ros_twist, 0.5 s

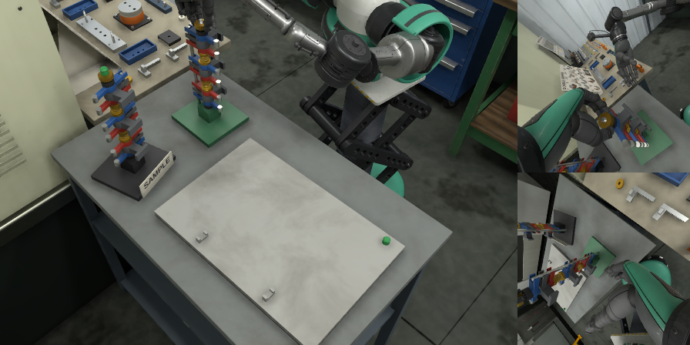R 404 -235 247, -2 99 -17, 40 -15 -90, 96, tips 15 -12 123, 21 106 124, 4 106 125, -13 107 122, -28 104 102. L 499 -88 338, 0 0 -100, -11 99 0, 25, tips 16 -27 124, 24 -68 125, 5 -68 125, -10 -43 55, -22 -42 51. Base. Camera 918 925 1079, -31 -55 -77, -86 50 -1

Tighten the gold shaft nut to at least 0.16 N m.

right_twist: {linear: {x: 0.000, y: 0.000, z: 0.000}, angular: {x: 0.00, y: 0.00, z: 0.00}}
right_gripper: {position: 0.096}
right_thumb: {thumb_x: 0.000, thumb_y: 0.000, thumb_z: 0.000}
right_index: {index_x: 0.000, index_y: 0.000, index_z: 0.000}
right_middle: {middle_x: 0.000, middle_y: 0.000, middle_z: 0.000}
right_ring: {ring_x: 0.000, ring_y: 0.000, ring_z: 0.000}
right_little: {little_x: 0.000, little_y: 0.000, little_z: 0.000}
left_twist: {linear: {x: 0.006, y: 0.000, z: 0.000}, angular: {x: -0.02, y: 0.00, z: -0.96}}
left_gripper: {position: 0.010}
left_thumb: {thumb_x: -0.002, thumb_y: 0.001, thumb_z: 0.000}
left_index: {index_x: 0.000, index_y: 0.000, index_z: 0.000}
left_middle: {middle_x: 0.000, middle_y: 0.000, middle_z: 0.000}
left_ring: {ring_x: 0.000, ring_y: 0.000, ring_z: 0.000}
left_little: {little_x: 0.000, little_y: 0.000, little_z: 0.000}
cmd_vel: {linear: {x: 0.000, y: 0.000}, angular: {z: 0.000}}
